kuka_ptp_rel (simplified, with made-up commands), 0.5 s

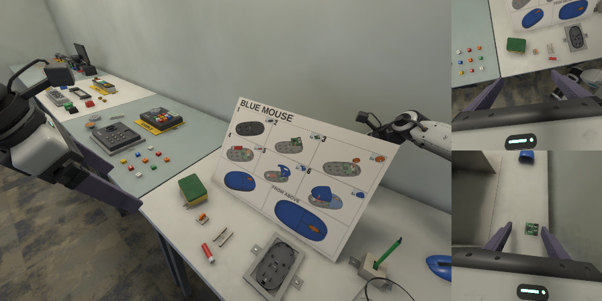R joints 85 41 -96 42 -58 59 -55, 693 -339 884, 38 40 -83, 72 -69 0, 78. L joints 64 59 -32 125 -88 102 16, 416 223 1054, 31 -29 -91, -68 -73 0, 128. Torso joints 344. Base. Camera 157 3 1329, 81 3 -59, 3 -100 0

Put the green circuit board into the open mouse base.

R: PTP_REL {A1 -1.96, A2 -3.00, A3 0.67, A4 -4.08, A5 0.57, A6 -0.64, A7 -1.77}
L: PTP_REL {A1 0.02, A2 0.03, A3 0.03, A4 0.10, A5 0.04, A6 0.01, A7 0.07}
